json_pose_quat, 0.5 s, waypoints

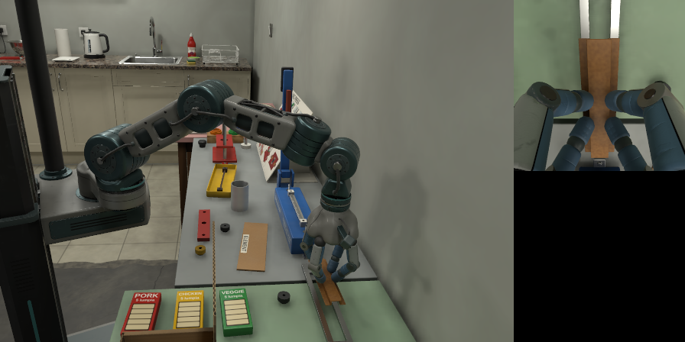R 438 -526 77, 0 0 -100, -41 91 0, 25, tips 0 -22 157, 22 0 158, 0 22 158, -22 0 158. Base. Camera -41 -1092 608, 43 82 -39, 89 -45 3
{"arm": {"position": [0.438, -0.526, 0.077], "rotation": [0.001, -0.207, 0.978, 0.001], "gripper": 0.025, "thumb": [0.000, -0.022, 0.157], "index": [0.022, 0.000, 0.158], "middle": [0.000, 0.022, 0.158], "ring": [-0.022, 0.000, 0.158]}, "base": [0.000, 0.000, 0.000]}

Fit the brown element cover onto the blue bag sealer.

{"arm": {"position": [0.505, -0.349, 0.114], "rotation": [0.000, -0.207, 0.978, 0.002], "gripper": 0.010, "thumb": [0.000, -0.014, 0.154], "index": [0.009, 0.000, 0.152], "middle": [0.000, 0.008, 0.151], "ring": [-0.008, 0.000, 0.151]}}
